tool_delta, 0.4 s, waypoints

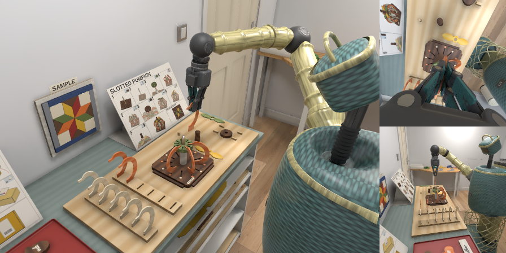R 30 536 974, -8 99 -11, 82 0 -58, 3. Camera 803, 1 54 84, 100 -2 0

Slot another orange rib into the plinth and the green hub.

R519502576500500500497
